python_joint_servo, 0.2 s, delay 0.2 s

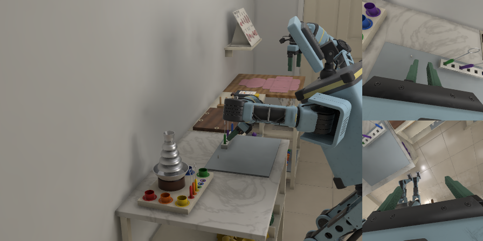R joints 160 58 -91 107 -56 115 -123, 387 -302 1196, 0 1 -100, 0 -100 -1, 110. L joints 126 29 -109 120 48 -91 114, 532 141 912, 64 22 -73, 32 -95 -1, 23. Torso joints 391. Base. Camera -383 1779 1676, 56 -76 -34, -81 -58 -4
right.servo_j([2.797, 1.004, -1.590, 1.866, -0.973, 2.005, -2.146])
right.gripper.move(0.110)
left.servo_j([2.192, 0.510, -1.900, 2.099, 0.843, -1.581, 1.995])
left.gripper.move(0.023)
torso.move(0.391)
base.move(0.000, 0.000, 0.000)

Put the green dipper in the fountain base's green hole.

right.servo_j([2.795, 1.004, -1.591, 1.868, -0.973, 2.003, -2.145])
left.servo_j([2.152, 0.261, -1.845, 1.844, 0.897, -1.599, 1.993])
